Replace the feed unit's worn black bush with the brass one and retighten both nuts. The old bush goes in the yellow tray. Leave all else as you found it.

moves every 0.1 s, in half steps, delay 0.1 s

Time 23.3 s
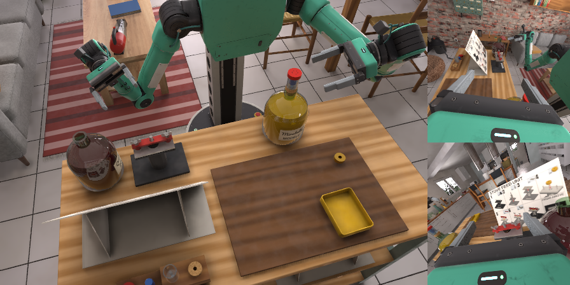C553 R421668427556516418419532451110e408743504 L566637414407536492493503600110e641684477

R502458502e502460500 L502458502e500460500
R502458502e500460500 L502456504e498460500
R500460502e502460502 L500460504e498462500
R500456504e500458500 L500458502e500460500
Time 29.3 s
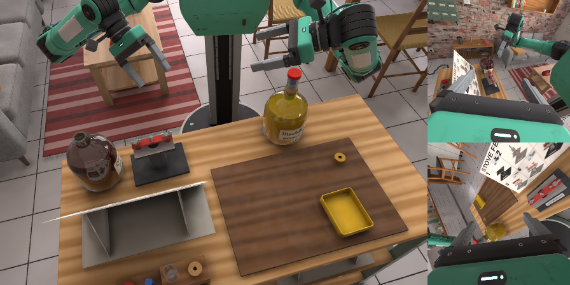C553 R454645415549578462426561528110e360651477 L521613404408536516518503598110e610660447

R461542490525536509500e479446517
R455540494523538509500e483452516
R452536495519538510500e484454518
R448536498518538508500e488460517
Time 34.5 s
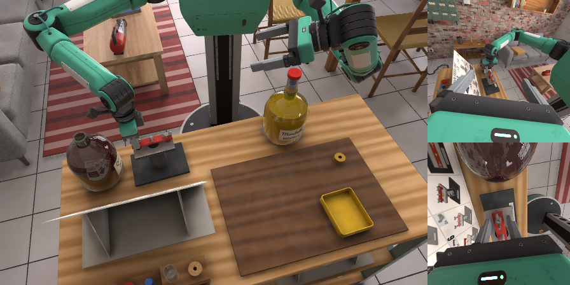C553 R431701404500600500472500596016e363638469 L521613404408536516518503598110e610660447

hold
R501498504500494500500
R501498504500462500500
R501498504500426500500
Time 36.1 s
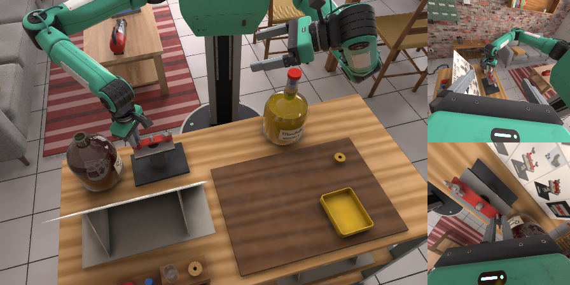C553 R430701404500600500485500401014e363636469 L520613404408536516518503598110e610660447

R503498503502380500500
R503498503502380500500
R503498505502390500500
R503498505500418502528e503494495
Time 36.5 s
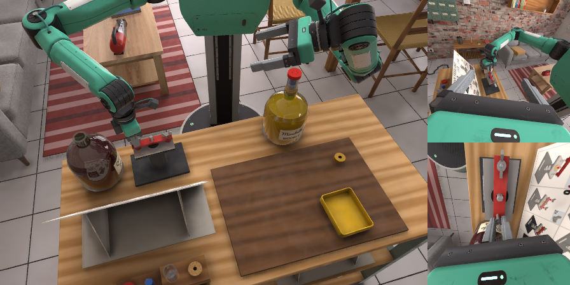C553 R431701404500600500565499424014e363636469 L521613404408536516518503598110e610660447

R503498505500496502500
R503498505502574500500
R502498502500614498500
R500498500500622498500e502500498
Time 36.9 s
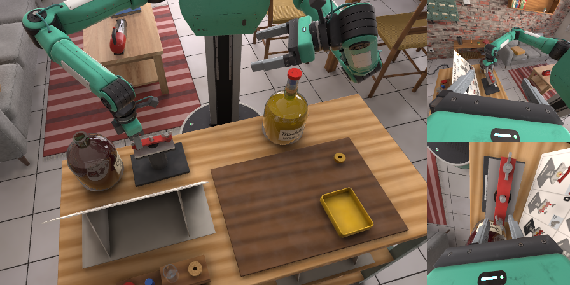C553 R431701404500600500537500407042e363636469 L521613404408536516518503598110e610660447

R500498502500622500500
R500496502500622500500
R502496502498620500500
R500498502498622500500e502502498
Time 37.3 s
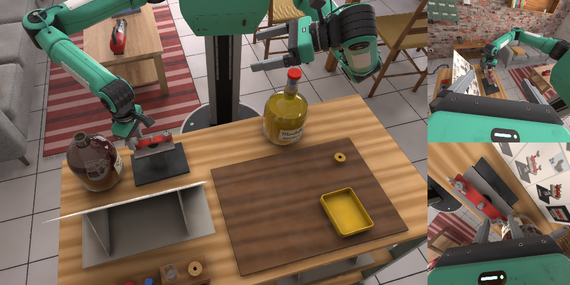C553 R431701404500600500450500414042e363636469 L521613404408536516518503598110e610660447

R501500504498622500500
R500498502500620500500
R502496502500620498500
R500498502498620500500e502500498
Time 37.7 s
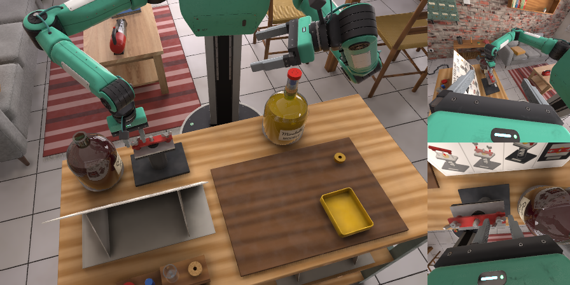C553 R431701404500600500401500486042e363637469 L521613404408536516518503598110e610660446

R500498502498620500500
R502498502500622500496
R501498504500622500500e502502498
R500498502498606500462
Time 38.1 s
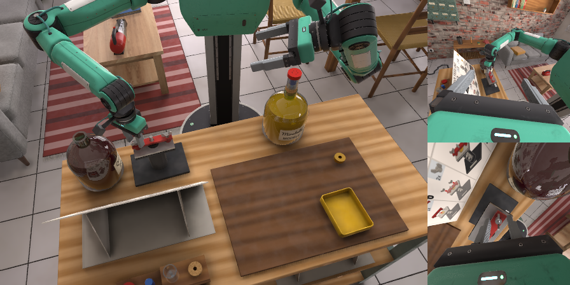C553 R431701404500600500427500568038e363637469 L521613404408536516518503598110e610660446

R500498502500522500500
R502498502500432500500
R501498504500386500500
R501498504500378500500e506494492
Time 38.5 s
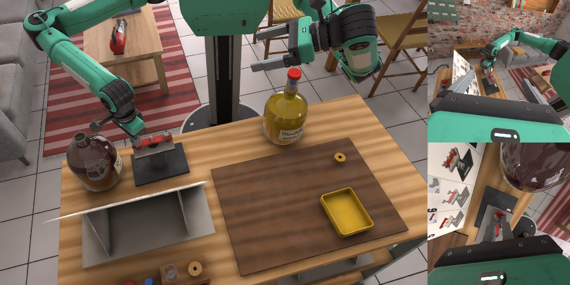C553 R431701404500600500412500548014e363637469 L521613404408536516518503598110e610660447

R501498504500378502500
R501498504500378502500
R503498503502378502500
R503498503502378502500
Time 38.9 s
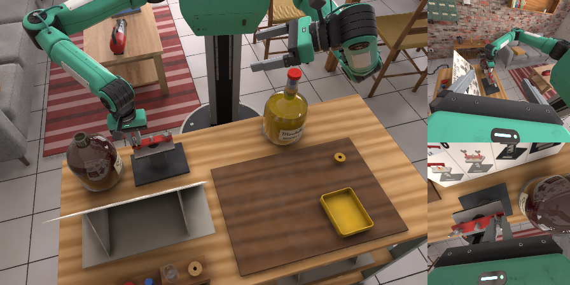C553 R431701404500600500408500461014e363636469 L521613404408536516518503598110e610660447

R503498503500378500500e503492495
R503498503500380500500
R503498503500378502500
R503498503502378502500
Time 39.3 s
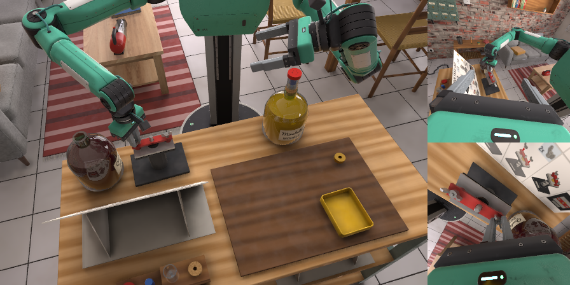C553 R431701404500600500473500404014e363635469 L521613404408536516518503598110e610660447

R503498503502378502500
R503498503502378500500
R503498503502378500500e503492495
R503498505502386500500
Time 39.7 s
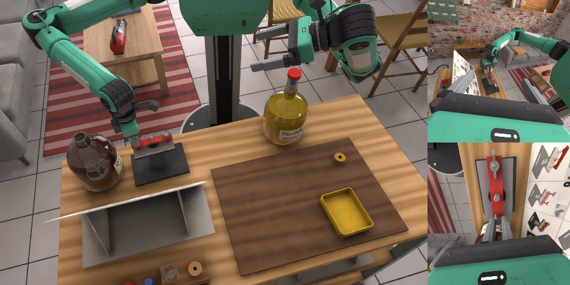C553 R431701404500600500559500419014e363635469 L521613404408536516518503598110e610660447

R503498505500428502500
hold
R503498505502496500500
hold
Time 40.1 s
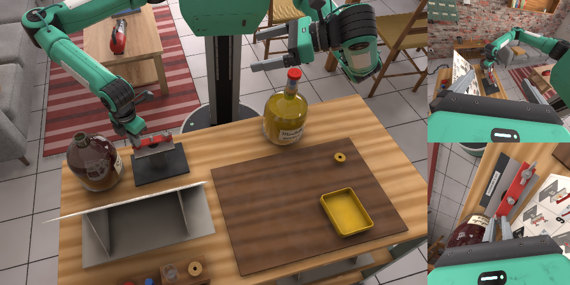C553 R431701404500600499582500442014e363634469 L521613404408536516518503598110e610660447

hold
R503498505500550500528
R503498505500600500500
R503498503500622498500
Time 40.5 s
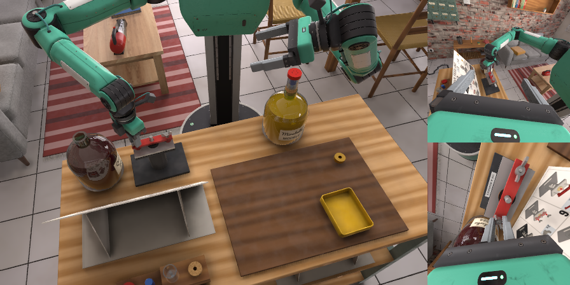C553 R431701404500600500557500418039e363635469 L521613404408536516518503598110e610660447

R500498502500624498500e502500498
R500498502500622500500
R500496502500622500500
R502498502498622500500
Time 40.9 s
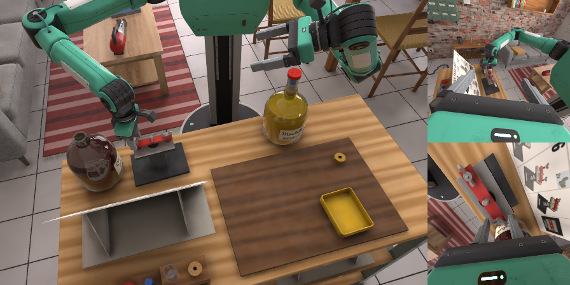C553 R431701404500600501470501404042e363636469 L521613404408536516518503598110e610660446

R500498502498622500500e502500498
R500498502498622498500
R500498502498622498500
R502498502500620500500
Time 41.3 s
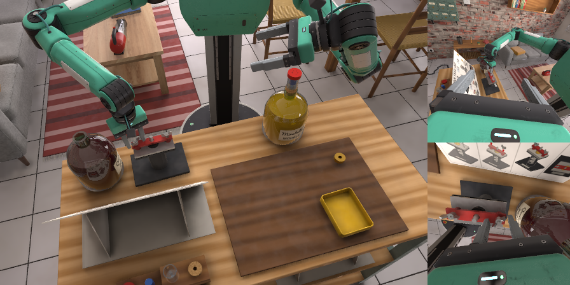C553 R431701404500600500407500464042e363636469 L521613404408536516518503598110e610660446

R500498502500620500500e506502492
R500498502500622500500
R500498502498622500496
R500498502498620500500e502502498
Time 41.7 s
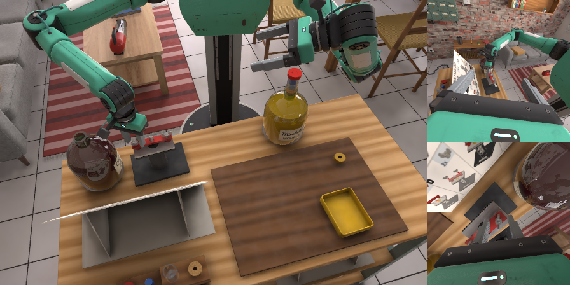C553 R431701404500600500414500551038e363637469 L521613404408536516518503598110e610660447

R500496502498604500462
R502496502500522500500
R502498502502432500500
R501498504502388500500
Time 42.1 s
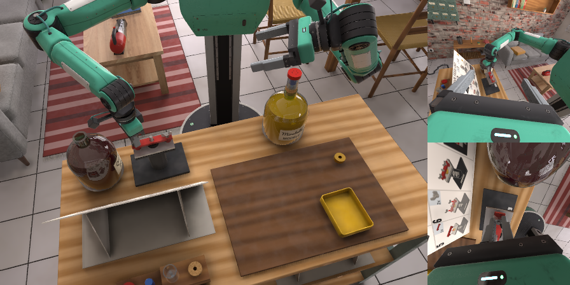C553 R431701404500600500425500566014e363637469 L521613404408536516518503598110e610660447

R501498504500378500500e502494498
R501498504500378502500
R501498504500378502500
R501498504500378502500
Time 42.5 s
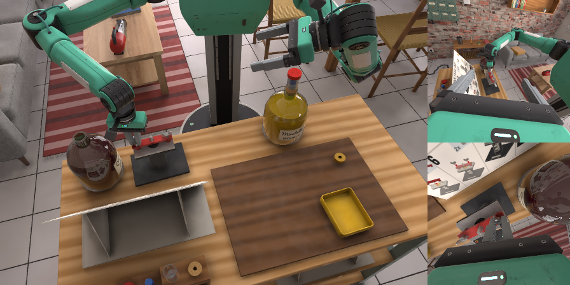C553 R431701404500600500402500482014e363636469 L521613404408536516518503598110e610660447

R501498504500378502500
R501498504500378502500e503494495
R501498504500380502500
R501498504500378502500
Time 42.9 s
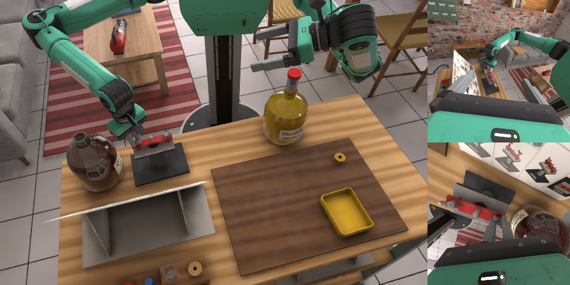C553 R431701404501600500453500412014e363636469 L521613404408536516518503598110e610660447

R501498504500378502500
R501498504500378502500e506498492
R501498504500378502500
R501498504500378502500
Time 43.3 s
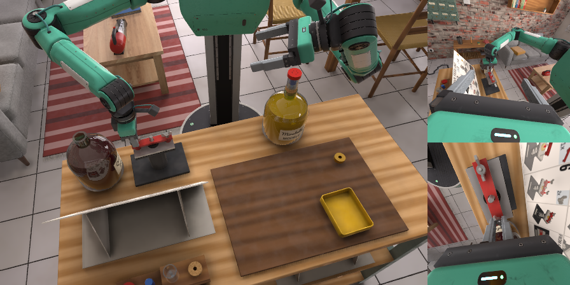C553 R431701404501600500540499408014e363635469 L521613404408536516518503598110e610660447

R501498504500396502528
R500498502500478502500e508496490
R500498502500568502500
R502498502500612500500
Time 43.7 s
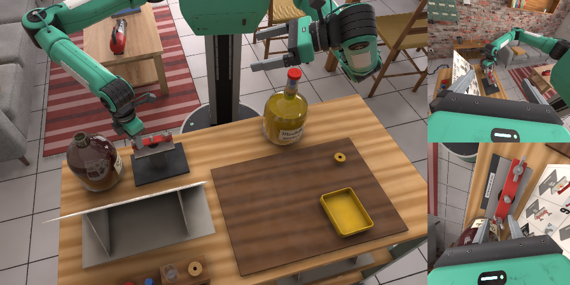C553 R431701404500600500556500417042e363635469 L521613404408536516518503598110e610660447

R502498502500622498500
R500498502498622500500e503498495
R500498502498622500500
R500496502498622500500
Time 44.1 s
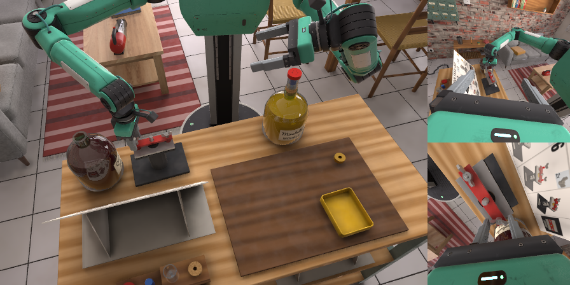C553 R431701404500600500470500404042e363635469 L521613404408536516518503598110e610660446

R500496502500622498500
R501498504500620498500e505500495
R501498504500622500500
R502498502498622500500
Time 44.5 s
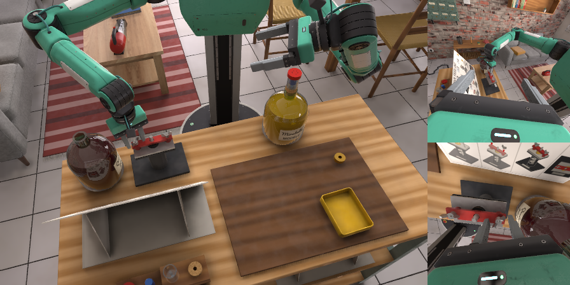C553 R431701404500600500407500464042e363636469 L521612404408536516518503598110e610660447

R502500502498622500496
R500498502498620500500e502502498
R500498502500604500460
R500496502500522500460
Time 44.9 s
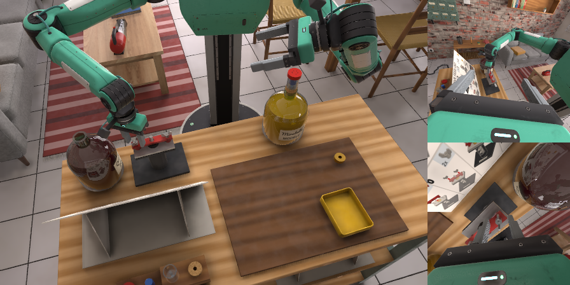C553 R431701404500600500411500546042e363637469 L521613404408536516518503598110e610660447

R500496502500432500460
R500498502500388500466
R501498504500378502500e503492495
R501498504500378502500
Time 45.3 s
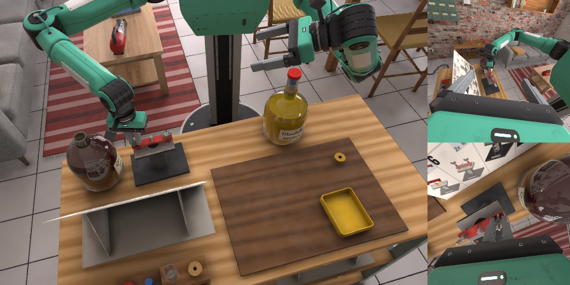C553 R431701404500600500402500482014e363636469 L521613404408536516518503598110e610660447

R501498504502378502500
R501498504502378502500
R501498504500378500500
R501498504500378500500e502496498
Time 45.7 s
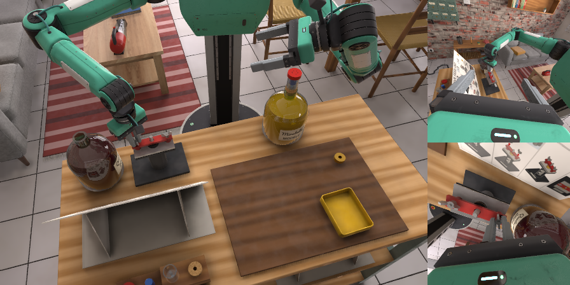C553 R431701404500600500453500412014e363636469 L521613404408536516518503598110e610660447

R501498504500378502500
R501498504502378502500
R501498504502378502500
R501498504502380500500e503494495
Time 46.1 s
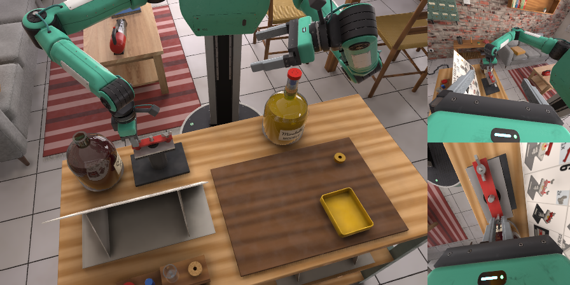C553 R431701404500600500540500408014e363635469 L521613404408536516518503598110e610660447

R501498504500388500500
R501498504500428502500
hold
hold
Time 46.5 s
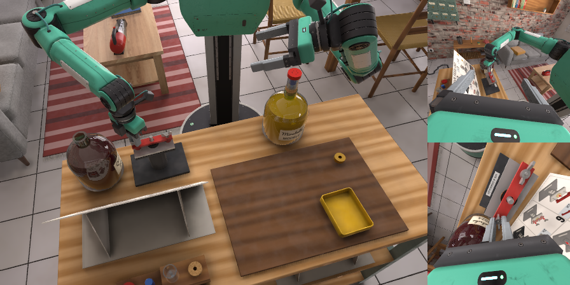C553 R431701404500600500581500442014e363635469 L521613404408536516518503598110e610660446

hold
R501498504500550500528
R501498504500600500500
R500498502500620498500
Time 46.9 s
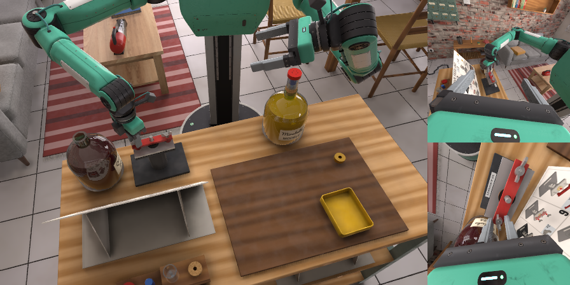C553 R431701404500600500556500417042e363635469 L521613404408536516518503598110e610660446

R502498500500622498500e506500492
R502498502500622500500
R502498502500622500500
R500498502498622500500
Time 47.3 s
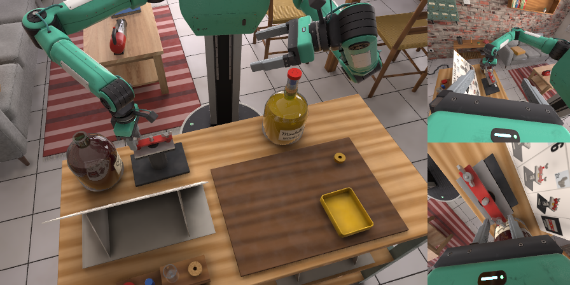C553 R431701404500600500470501405042e363636469 L521613404408536516518503598110e610660447

R500498502498620500500e502500498
R501498504498620500500
R500496502498622500500
R500498502500622498500
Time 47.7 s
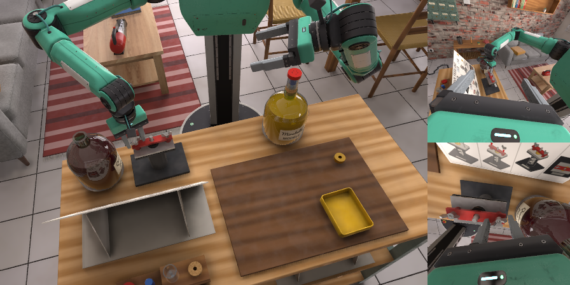C553 R431701404500600500407500464042e363636469 L521613404408536516518503598110e610660447

R500498502500620498500e502500498
R500498502500620500500
R502496502498622500496
R503498503498622500500
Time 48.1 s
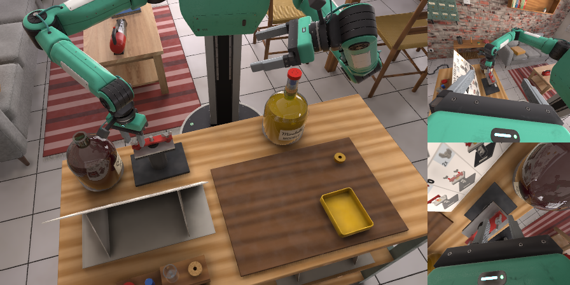C553 R431701404500600500414500550038e363637469 L521613404408536516518503598110e610660447

R501498504500604500462e502500498
R500498502500522500500
R500498502500432500500
R500498502500386502500
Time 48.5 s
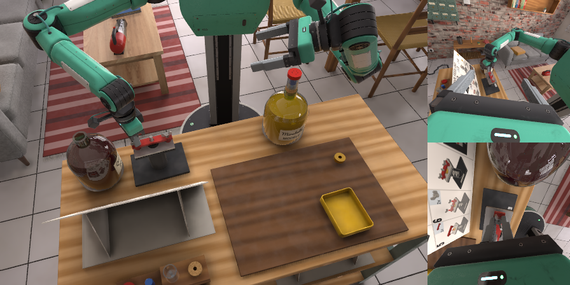C553 R431701404500600500425500566014e363637469 L521613404408536516518503598110e610660447

R500498502500378502500
R500498502500378500500e506494492
R500498502500378500500
R500498502500380502500
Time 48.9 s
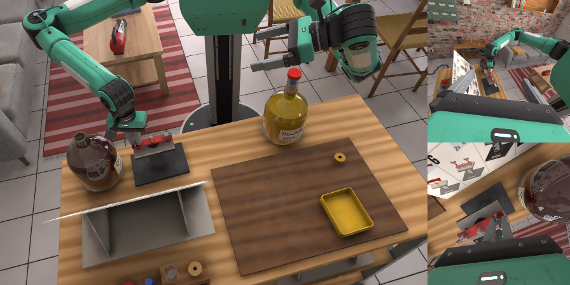C553 R431701404500600500402500482014e363636469 L521613404408536516518503598110e610660447

R500498502500378502500
R500498502502378502500
R502498502500378502500e503494495
R502498502500378500500
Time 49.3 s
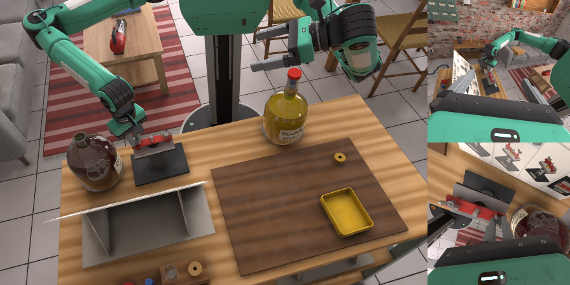C553 R430701404500600500453500412014e363636469 L521613404408536516518503598110e610660447

R502498502502378500500
R503498503500378502500
R503498503500380502500
R503498503502378500500e503494495
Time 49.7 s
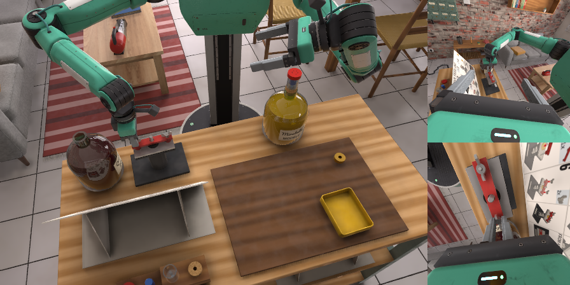C553 R430701404500600499539500408014e363636469 L521613404408536516518503598110e610660447

R503498503502394500528
R503498503502478500500
R501498504500568500500
R500498502500612500500
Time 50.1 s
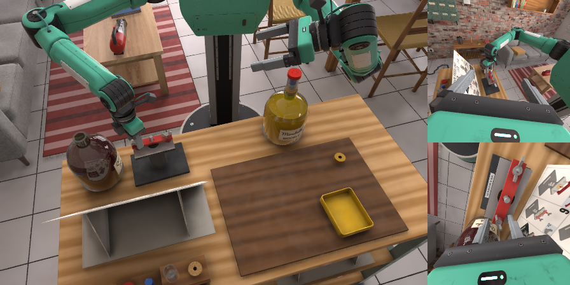C553 R431701404500600500557500418042e363635469 L521613404408536516518503598110e610660447

R500496502500622500500e502500498
R500498502498622500500
R500498502498622500500
R501498504500622500500e502502498
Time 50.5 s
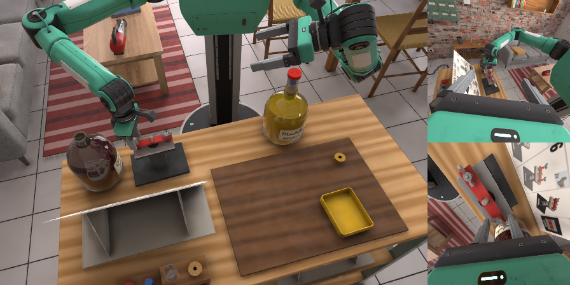C553 R431701404500600500470500404042e363636469 L521613404408536516518503598110e610660447

R500498502500622500500
R502498502498620500500
R502498502498620500500
R500496502498620498500e502498498
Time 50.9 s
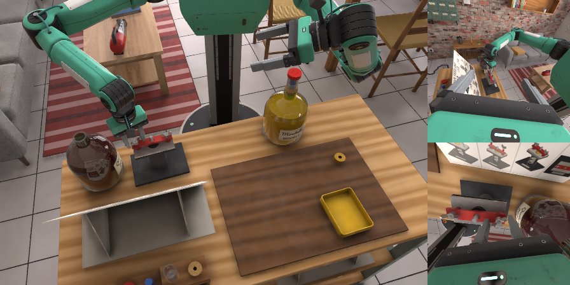C553 R431701404500600500407500464042e363636469 L521613404408536516518503598110e610660447

R500498502498622498496
R500498502500622500500
R501498504500606500462
R502498502500522500500
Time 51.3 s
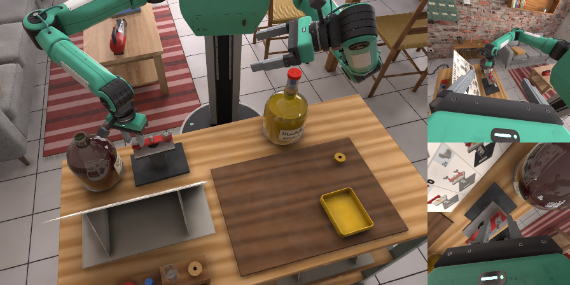C553 R431701404500600500412500547017e363637469 L521613404408536516518503598110e610660447

R502498502500432500500e503494495
R500498502500386500500
R500498502500376502500
R500498502500378502500
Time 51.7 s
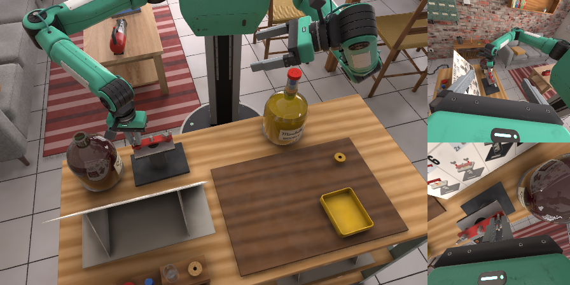C553 R431701404500600500402500482014e363636469 L521613404408536516518503598110e610660446

R500498502500378500500
R500498502500380500500e502494498
R502498502500380502500
R502498502500378502500
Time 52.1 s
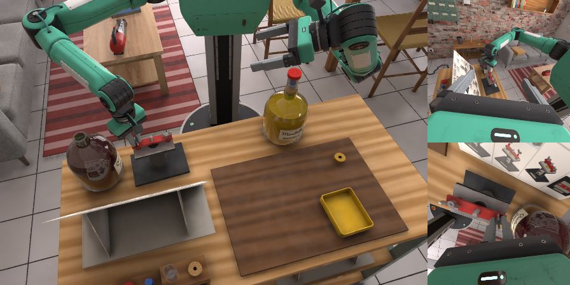C553 R431701404500600500452500412014e363635469 L521613404408536516518503598110e610660447

R502498502500378500500
R503498503500378500500
R503498503500378502500e503494495
R503498503502378502500
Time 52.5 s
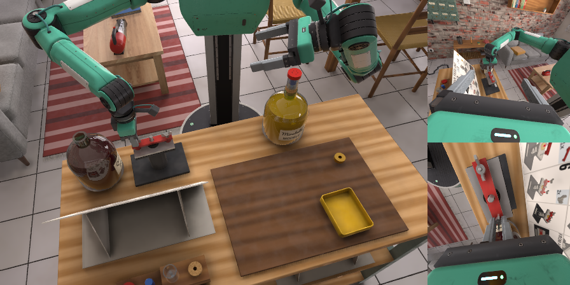C553 R431701404500600500540500408014e363635469 L520613404408536516518503598110e610660447

R503498503502386502500
R501498504500428500500
hold
R501498504500496500500
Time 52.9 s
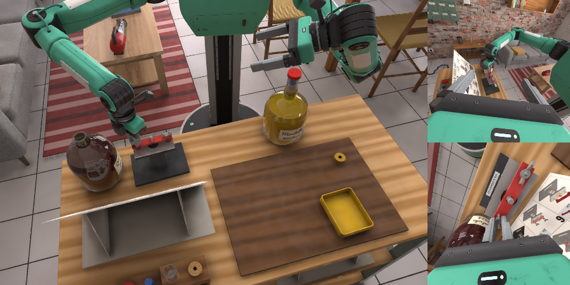C553 R431701404500600500581500442014e363635469 L521613404408536516518503598110e610660447

hold
hold
R503498503500550500528
R503498503500600500500e503498495
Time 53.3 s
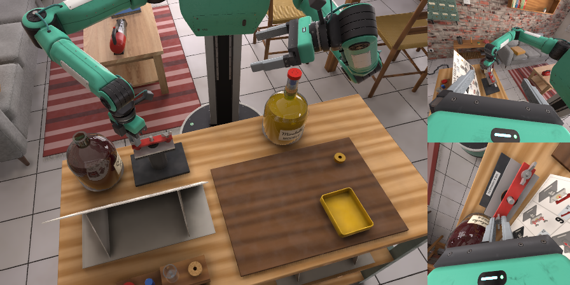C553 R431701404500600500574500432015e363635469 L521613404408536516518503598110e610660447

R501498504500622498500
R500496502500624498500
R500498502500624500500
R502498502498620500500e506500492
